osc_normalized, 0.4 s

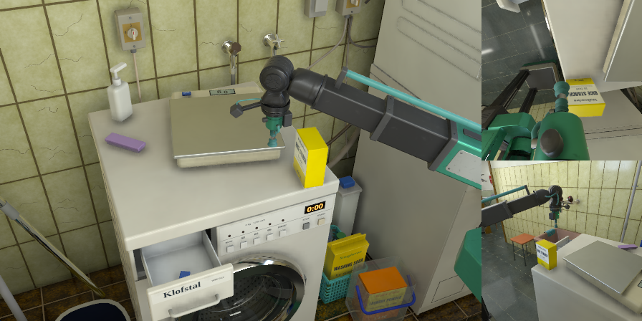R 431 581 1200, 0 1 -100, 100 8 0, 40. Camera -473 951 1914, 75 -24 -62, -30 -95 1

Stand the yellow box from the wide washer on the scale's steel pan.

[0.196, -0.525, -0.018, 0.000, 0.000, 0.000, -1.00]
